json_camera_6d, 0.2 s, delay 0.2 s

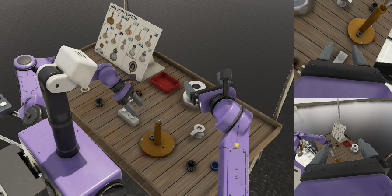R 170 -47 950, -19 -49 85, 97 -24 9, 94. L -42 47 1421, 62 72 31, -36 61 -71, 59. Base. Camera 1070, 1 -75 -66
{"right": {"position": [0.170, -0.047, 0.950], "rotation": [-0.160, -0.839, -0.521, 0.968, -0.237, 0.085], "gripper": 0.094}, "left": {"position": [-0.042, 0.047, 1.421], "rotation": [0.699, -0.330, -0.635, -0.356, 0.610, -0.708], "gripper": 0.059}, "base": [0.000, 0.000, 0.000]}

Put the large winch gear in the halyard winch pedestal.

{"right": {"position": [0.170, -0.047, 0.950], "rotation": [-0.160, -0.839, -0.520, 0.968, -0.237, 0.084], "gripper": 0.094}, "left": {"position": [-0.073, 0.001, 1.460], "rotation": [0.753, -0.488, -0.442, -0.024, 0.650, -0.759], "gripper": 0.059}, "base": [0.000, 0.000, 0.000]}
